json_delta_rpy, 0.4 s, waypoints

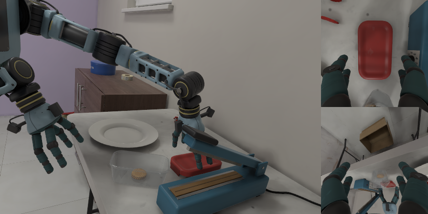R 352 32 76, 53 15 -83, -28 96 0, 105, tips 19 -61 131, 19 61 131, -19 61 132, -19 -61 131. L 660 228 64, 18 19 -97, 71 -71 0, 112, tips 18 66 131, 19 -66 131, -19 -66 131, -19 66 131. Camera 682 -400 387, -21 93 -30, 96 26 14

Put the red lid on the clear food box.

{"right": {"position": {"x": -0.2, "y": 0.5, "z": 0.0}, "grip": 0.95, "thumb": {"thumb_x": 0.0, "thumb_y": -0.7, "thumb_z": -0.1}, "index": {"index_x": 0.0, "index_y": 0.1, "index_z": -0.2}, "middle": {"middle_x": 0.0, "middle_y": 0.4, "middle_z": 0.1}, "ring": {"ring_x": 0.0, "ring_y": -0.1, "ring_z": -0.1}}, "left": {"position": {"x": 0.4, "y": -0.2, "z": -15.2}, "rotation": {"roll": 0.0, "pitch": -0.1, "yaw": 0.1}, "grip": 0.99, "thumb": {"thumb_x": 0.0, "thumb_y": -3.5, "thumb_z": 1.0}, "index": {"index_x": 0.0, "index_y": 5.5, "index_z": 2.0}, "middle": {"middle_x": 0.0, "middle_y": 5.5, "middle_z": 2.0}, "ring": {"ring_x": 0.0, "ring_y": -6.5, "ring_z": 2.0}}}
